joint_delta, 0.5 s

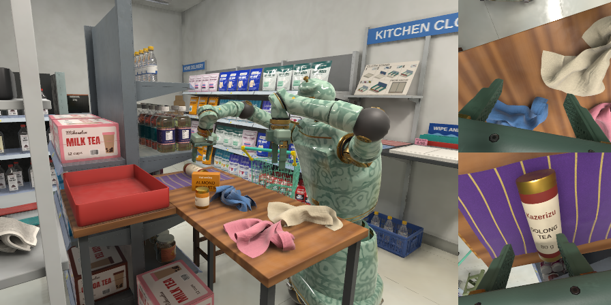R joints 139 9 -120 60 -106 110 -102, 689 -149 93, 9 -27 -96, 95 32 0, 60. L joints 147 51 -98 114 160 -122 95, 485 222 149, 0 1 -100, 19 98 1, 86. Torso joints 106. Base. Camera 915 1071 374, -28 -94 -20, -96 28 2

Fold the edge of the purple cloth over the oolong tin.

R521625524619522476513490 L416282563398441556388484 B500500500
